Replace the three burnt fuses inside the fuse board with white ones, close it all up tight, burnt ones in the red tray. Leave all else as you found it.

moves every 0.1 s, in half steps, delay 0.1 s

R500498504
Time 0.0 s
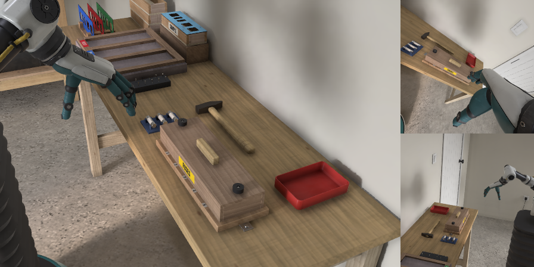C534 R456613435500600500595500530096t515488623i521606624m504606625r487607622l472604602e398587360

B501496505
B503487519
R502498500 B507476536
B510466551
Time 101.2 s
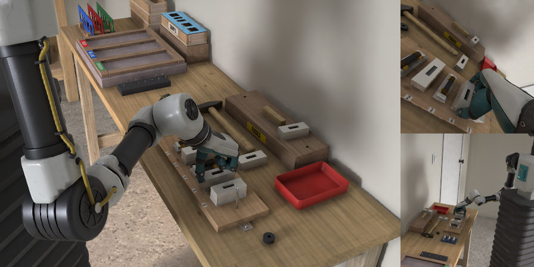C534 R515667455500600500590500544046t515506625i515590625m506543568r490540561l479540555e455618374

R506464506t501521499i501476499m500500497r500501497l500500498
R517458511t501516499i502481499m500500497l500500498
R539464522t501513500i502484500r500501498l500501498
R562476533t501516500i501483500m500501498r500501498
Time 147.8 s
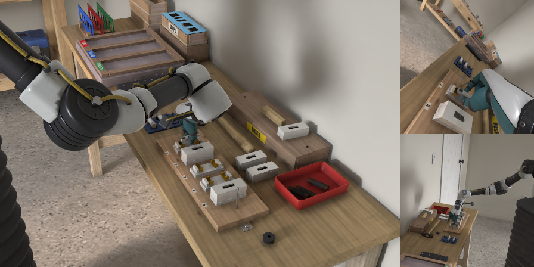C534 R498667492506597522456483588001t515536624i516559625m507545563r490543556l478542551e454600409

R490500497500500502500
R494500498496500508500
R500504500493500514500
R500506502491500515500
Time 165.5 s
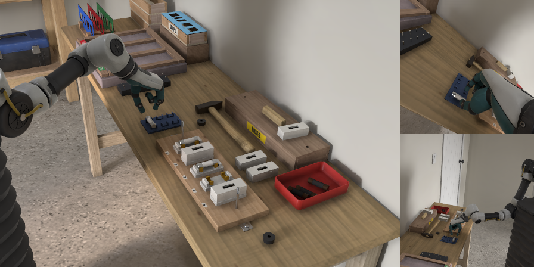C534 R470664524500600500590500544012t515527625i515566626m507544574r490540566l478539560e404620446

R498498500
R500504500
R500512500
R500524500
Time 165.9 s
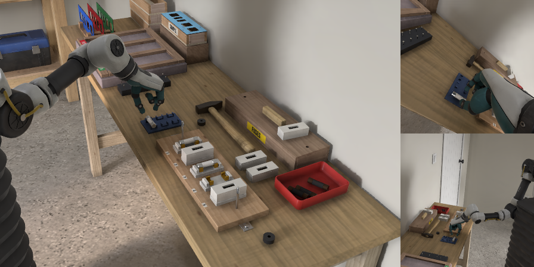C534 R470665524500600500590500544012t515527625i515566626m507544574r490540566l478539560e404620446

R500532500
R500534500
R500528500
R498518500
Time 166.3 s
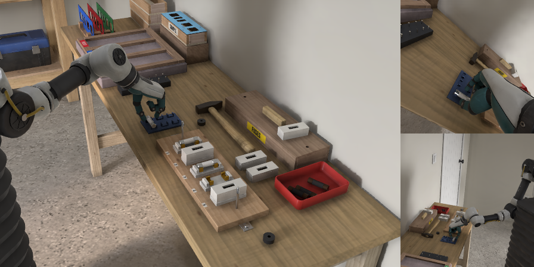C534 R470673524500600500590500544012t515527625i515566626m507544574r490540566l478539560e405620446

R498508500
R498502500
hold
hold
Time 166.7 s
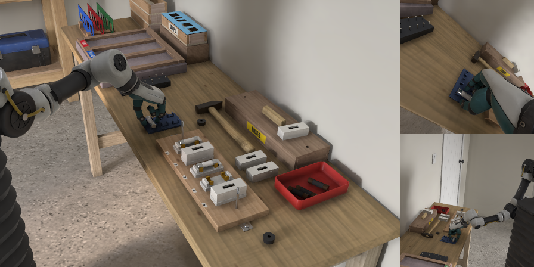C534 R470674524500600500590500544012t515527625i515566626m507544574r490540566l478539560e405620446

Rt500505500i500494500
hold
Rt500505500i501493500
Rt500505500i501493500
Rt500505500i501493500
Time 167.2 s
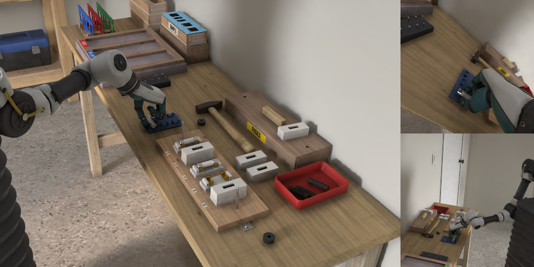C534 R471674524500600500590500544004t515533625i516559626m507544574r490540566l478539560e405620446

Rt500502499i501496498
Rt500507497i501492496m500500499r500500499l500500499
Rt501512496i502487495m500500497r500500497l501500497
Rt501513496i502486495
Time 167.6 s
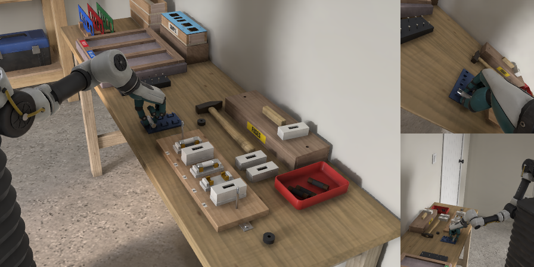C534 R471674524500600500590500544002t515534624i516558625m507544574r490540566l478539559e405620446

Rm500500497r500500497l501501497
R496494500m500500497r500500497l501500498
R496486500m500500497r500500497l500500498
R498472498m500500497r500500497l500500498
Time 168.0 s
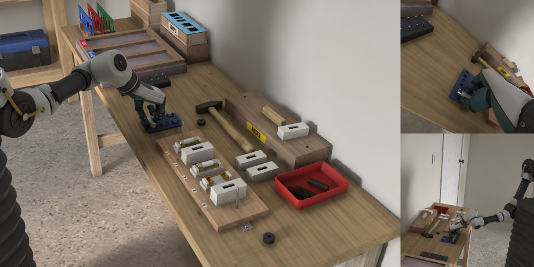C534 R470673525500600500590500544002t515534624i516558626m507544569r490540561l479540555e405620446

R500456494500496500500
R505444488500492500500m500500497r500501497l500501498
R517442473500484500500
R528446458498474498500m500500497l500501498
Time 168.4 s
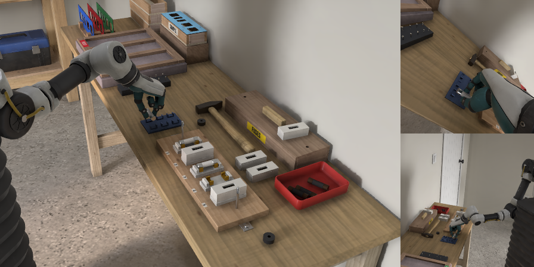C534 R472663522500600500587500549002t515534624i516558626m507544566r490541558l479541553e407621443

R533454448498466498500m500500497r499501498
R535458444498462498500
R537464442500462498500
R537470442500462498500m500501499r500502499l500501499
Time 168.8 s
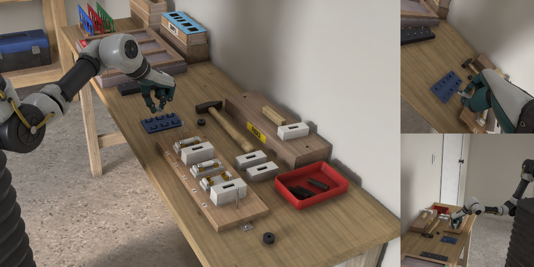C534 R479656512502600499573499568002t515534624i516558626m507544563r490541556l478541552e419621427

R537480442500462496500
R537488442500462496500
R535494442500462498500
R535496442500462498500
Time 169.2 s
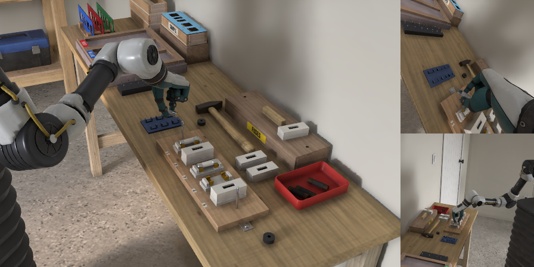C534 R487653499505600500551498586002t515534624i516558626m507545563r490543556l478542551e436612406

R537500442500460498500
R539504442500460498500
R537508442500462498500
R537510442500462498500
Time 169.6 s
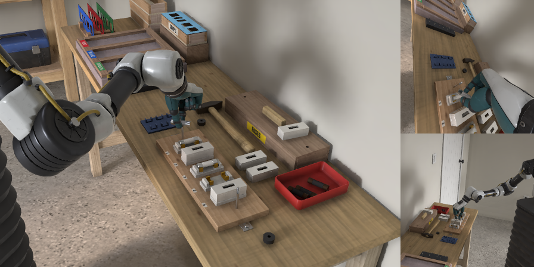C534 R495654486507600501524498597002t515534624i516558626m507545563r490543556l478542551e452594390

R539510442502462498500
R539510442502462498500
R537510442502462498500
R537510442500462500500
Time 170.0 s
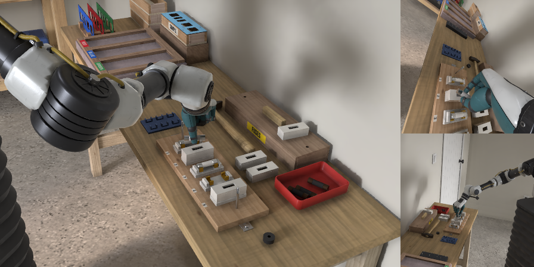C534 R504657473508600504496497600002t515534624i516558626m507545563r490543556l478542551e462577386

R537510444500462500500
R535508446502462498500
R531510448502464498500
R526514455502468500500
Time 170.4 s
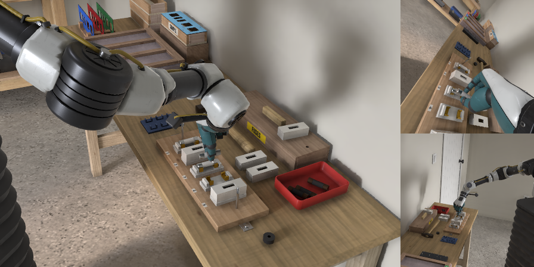C534 R513659461508599507469496595002t515534624i516558626m507545563r490543556l478542551e465576390

R514514469502478500500
R507512484500488500500
hold
R498500500
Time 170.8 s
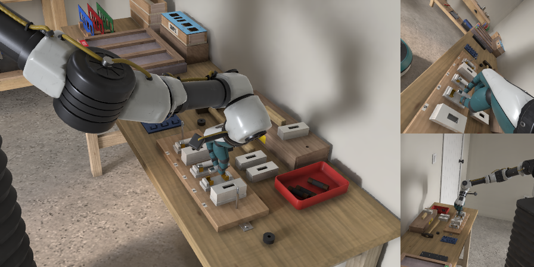C534 R516663455507599509456495590002t515534624i516558626m507545563r490543556l478542551e464580394

hold
hold
R496498500500500498500
R496500500
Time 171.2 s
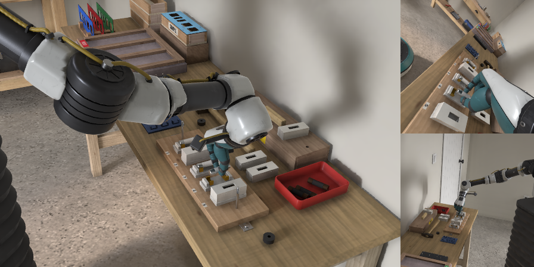C534 R516663455507599509456495590002t515534624i516558626m507545563r490543556l478542551e464581394

R496504500502500496500
R494508502
R494506502502502496500
R496504500
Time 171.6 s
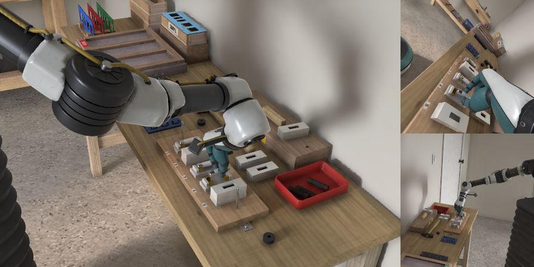C534 R516665456509599510456495590002t515534624i516558626m507545563r490543556l478542551e463581394

R496506498
R496508500
R492506500
R490502499
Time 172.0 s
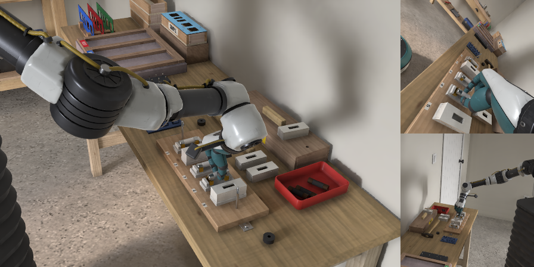C534 R515667455510599510457495590002t515534624i516558626m507545563r490543556l478542551e463583394

R494500498496500506500
R500502500493500514500
R502506502493500516500
R500504502495500512500
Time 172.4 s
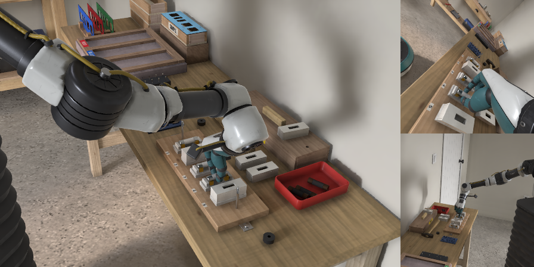C534 R515669455502600507457494590002t515534624i516558626m507545563r490543556l478542551e463586400

R498500502496500506500
hold
hold
Rt501509497i501490497
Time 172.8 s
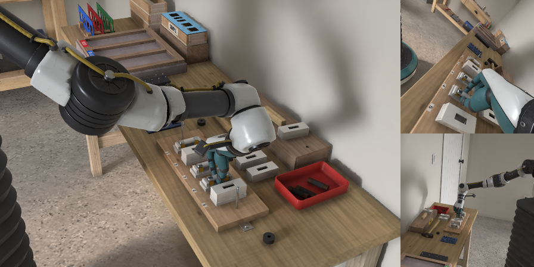C534 R515669455499600506457494590002t515534624i516558625m507545563r490543556l478542551e463587403

Rt500503499i500497499
Rt500499500i500501500
Rt500497500i500503500
Rt500495500i499505500
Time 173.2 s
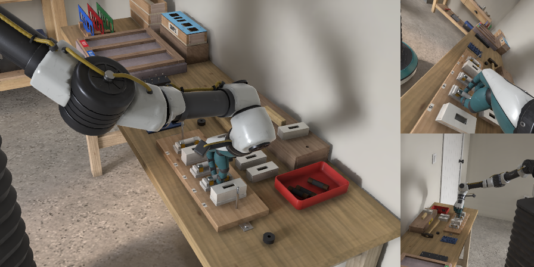C534 R515669455499600506457495590006t515531624i516560626m507545563r490543556l478542551e463588403

Rt500494500i499507500m500499505r500498504l500498503
Rt500497500m500499504l501497505
R496496500i500502500m499499507r500498507l500499503
R496494500m499500504r500500504l501499505
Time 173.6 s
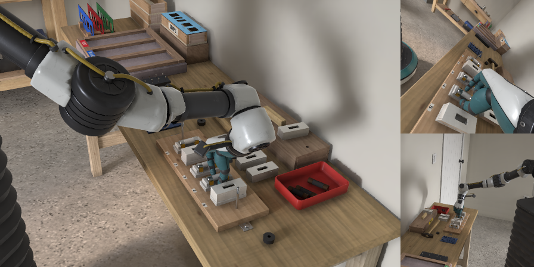C534 R515669455499600506457495590012t515528624i515566626m506544569r490541562l478540555e463588403

R498484500m500501504r500500502
R498472500m500500502r500500502l501499504
R500458500500502500500m500500502r500500502
R502450502500508500500m500500502r500500502
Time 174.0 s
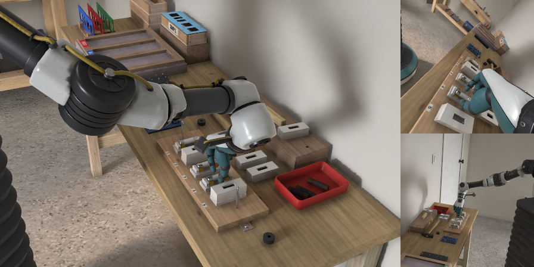C534 R515665455499600505458495591012t515528624i515566626m506544571r490541564l479539559e464584400

R506458506500516500500m500500502r500500502
R511474509500524500500m500500502
R517488511500532500500
R521496511498536500500
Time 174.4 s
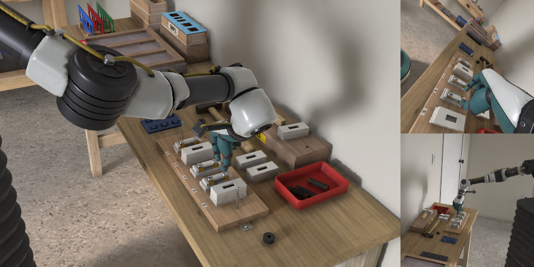C534 R518659457500600505474495596012t515528624i515566626m506544574r490541566l479539560e465579394

R521500511498536500500
R521498513500538500500
R521500513500538498500
R521500513498538498500
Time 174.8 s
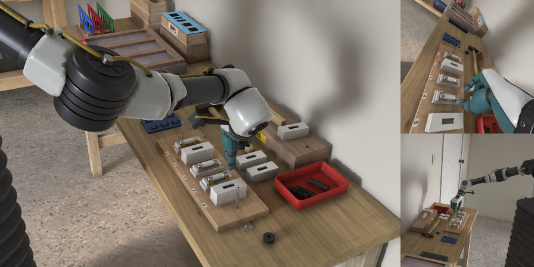C534 R523660459501600504501496600012t515528624i515566626m506544574r490541566l479539560e465579393

R521500513498538500500
R521500513498538500500
R521500513498538500500
R521500513498538500500
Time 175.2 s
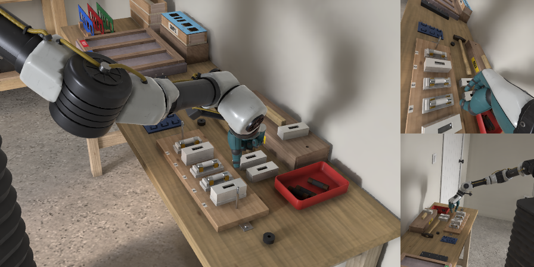C534 R529660461501600502528498596012t515528624i515566626m506544574r490541566l479539560e463582393

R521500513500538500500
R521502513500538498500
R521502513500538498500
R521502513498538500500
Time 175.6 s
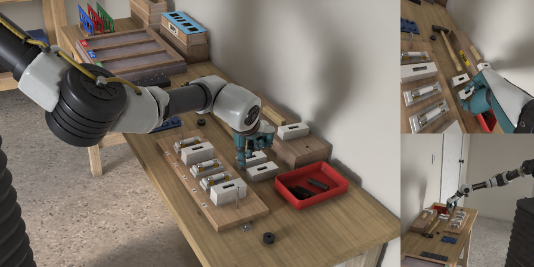C534 R534662464501600501557498582012t515528624i515566626m506544574r490541566l479539560e460589396

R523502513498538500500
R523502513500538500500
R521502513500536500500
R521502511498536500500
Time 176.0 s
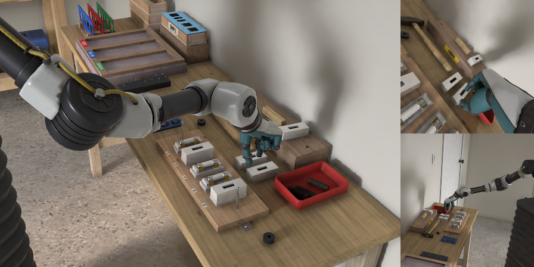C534 R539663466501600501575499567012t515528624i515566626m506544574r490541566l479539560e457595404

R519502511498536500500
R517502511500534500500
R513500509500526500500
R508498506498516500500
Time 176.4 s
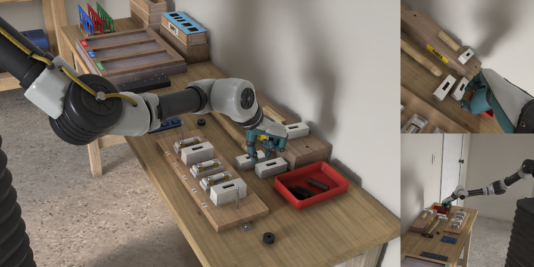C534 R543664469500600500588500547012t515528624i515566626m506544574r490541566l479539560e456599413

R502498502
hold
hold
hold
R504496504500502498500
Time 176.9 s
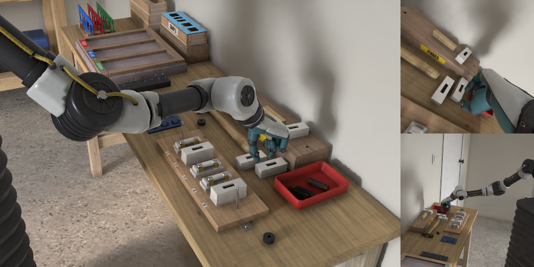C534 R544664469500600499590500545012t515528624i515566626m506544574r490541566l479539560e455599415

R513496509
R519496517502502500500
R523496521502504500500
R519498517
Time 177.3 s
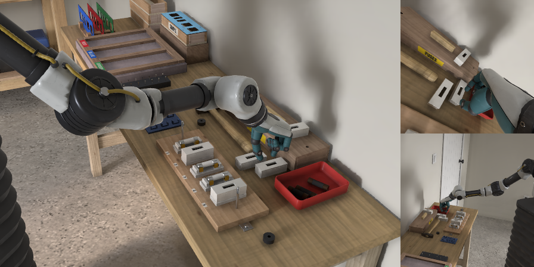C534 R548664472500600501591500542012t515528624i515566626m506544574r490541566l479539560e457598423

R511498511
hold
hold
hold
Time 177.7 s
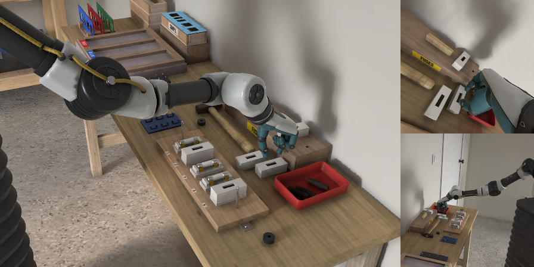C534 R550664473500600500591500542012t515528624i515566626m506544574r490541566l479539560e457597427

R498496498
hold
R496496500500502500500
hold
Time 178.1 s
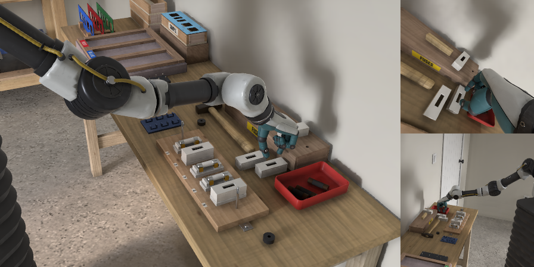C534 R550664473500600500591500542012t515528624i515566626m506544574r490541566l479539560e457597427

hold
Rt500495500i500506500
Rt500483500i500518500
Rt500472500i500528500
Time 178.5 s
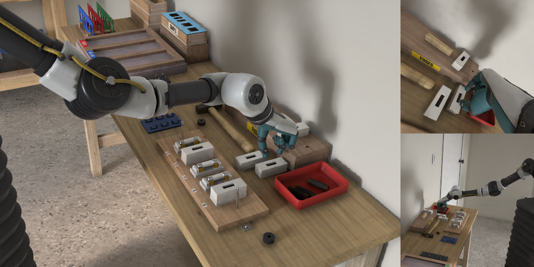C534 R550664473500600500591500541022t515522624i515573626m506544574r490541566l479539560e457597427

Rt500473500i500526499
Ri500516499
Ri500509499
Ri500503500
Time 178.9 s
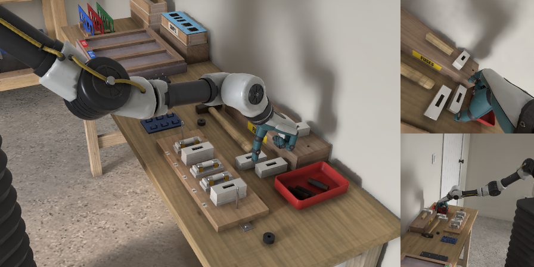C534 R550664473500600500591500541062t515495624i515600625m506544574r490541566l479539560e457597427

hold
Ri500499500
R496502498
R496510498
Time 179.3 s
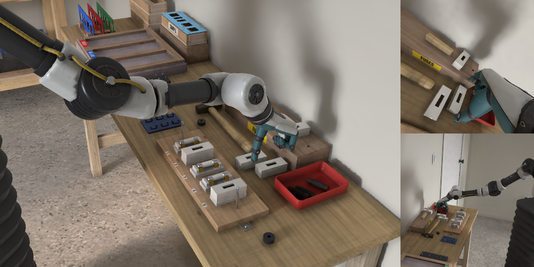C534 R550665473500600500591500541062t515494624i515599625m506544574r490541566l479539560e457597428

R494522498
R494536498498498500500
R492548496
R492558496
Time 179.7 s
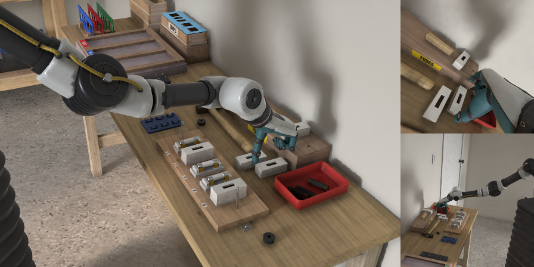C534 R551666474505600503590494543062t515494624i513599625m506544574r490541566l479539560e457597431

R492560494
R490560495i502499501
Ri504494503
Ri505488505
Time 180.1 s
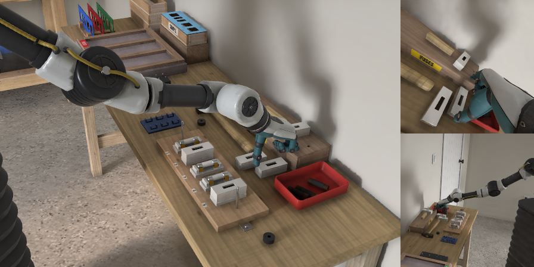C534 R552669474509599504590490543069t515495624i512613620m506544574r490541566l479539560e457596435

Ri506481507
R479542487489502521500i506477508
Ri506475508
Ri506471508
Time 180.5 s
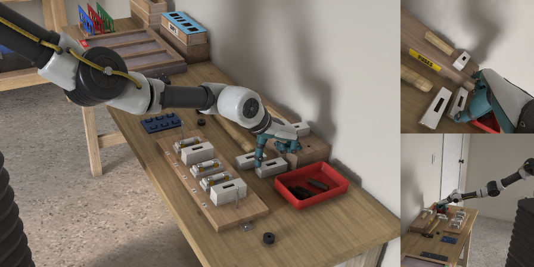C534 R553669474510599505590489542069t515495624i513613620m506544574r490541566l479539560e457596436

R477542489i506469508
Ri506466508
Ri506465507
R475538487i506463507
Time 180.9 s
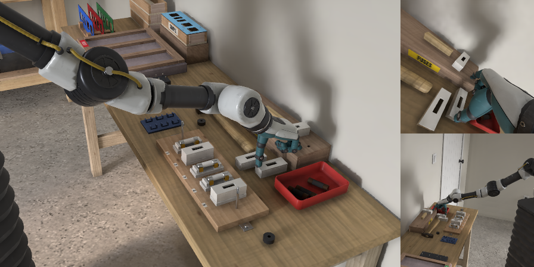C534 R553668475510599505590489542068t515495624i514611621m506544574r490541566l479539560e457596435

R475528489i506460507
R478514491i505458506
R480502493i505457505
R478492493
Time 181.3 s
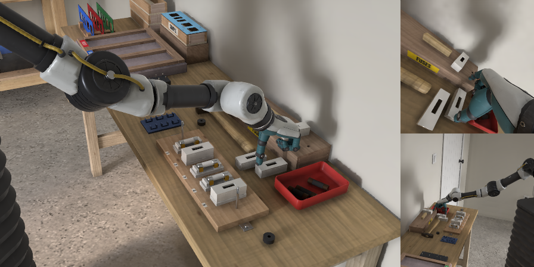C534 R553666475507600503590493542061t515495624i517598626m506544574r490541566l479539560e457597431

R478484491i502469501
R477482489i500480500
R478474491i497515500
R471482487i496528499
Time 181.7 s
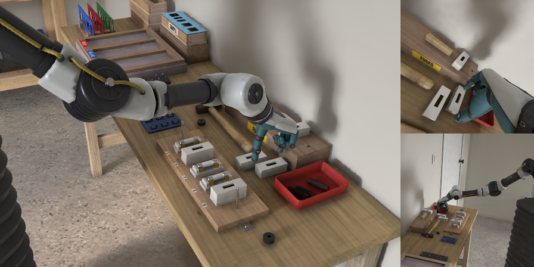C534 R548662472501600500591499542052t515494624i518579628m506544574r490541566l479539560e457598424

R467492486i497526498
R471498487i498514497
R480500491
R490500497
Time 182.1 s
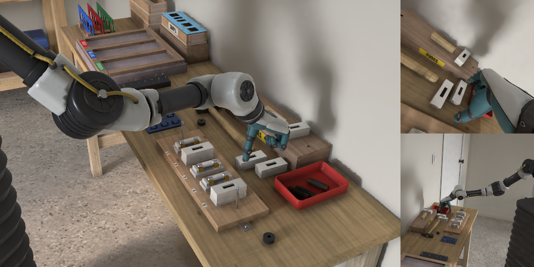C534 R544662470501600500591499542061t515495624i515596627m506544574r490541566l479539560e455599415

hold
R496498500
hold
hold
R498500500500498500500t500512500i500495499
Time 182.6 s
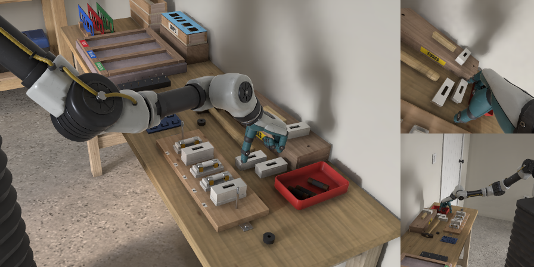C534 R543663470500600500591500542060t515495624i515595627m506544574r490541566l479539560e455600415

R498506500500496500500
R496514500t500511500
R496518500t500510500i500493499
R496518500t500511500i500491500
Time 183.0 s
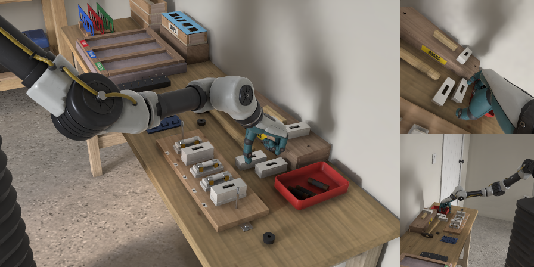C534 R543665470500600500590500544044t515507625i515589626m506544574r490541566l479539560e455600417

R496518500t500510500i500490500
R498516500t500509500i500489500
R498514498t500507500i500489500
R494508498t501512497i501485497m500500499r500500499l500500499
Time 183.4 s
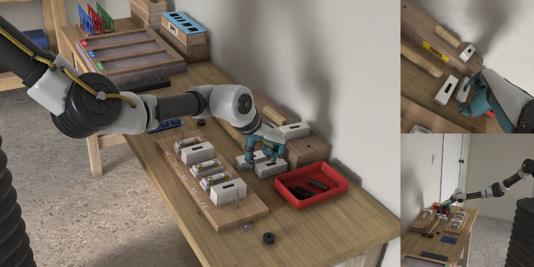C534 R543670470500600500590500544025t515520625i515576626m506544574r490541566l479539560e454601420

R490502497t500502500i500496500m500500501r500499500l500501500
R484502493t501514497i502484496m500500499r500500499l500500499
R482496491t503528490i504472489m500500497r500500497l500500498
R477496489t500496501i499505501m500500501r500500501l500500501
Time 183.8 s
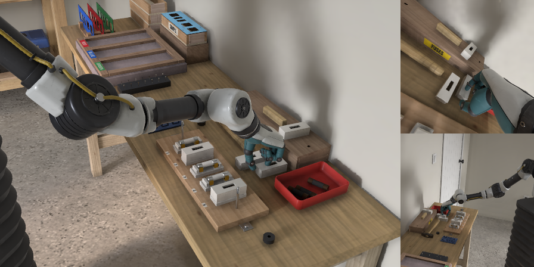C534 R541671469500600500590500544001t516535622i517558622m506544572r490540564l479539558e453602417

R475496487t499487502i498515503m500500502
R475496489t499485503i499517503r500500502
R479498489t499493501i499512501
R486498493t500499500
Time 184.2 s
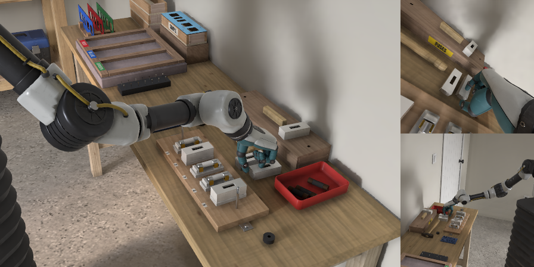C534 R537671467501600500590500544023t515521625i515574626m506544574r490540566l478539560e451603410

R490496497500500502500t500502500
R496486500i499499501
R504476504i500496500
R515470509i500495500
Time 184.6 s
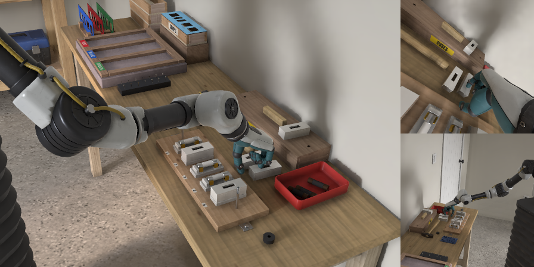C534 R536670466500600500590500544022t515523625i514577626m506544574r490540566l478539560e452602408

R523468513i501495499
R525474515
R525482515i500497500
R517490511
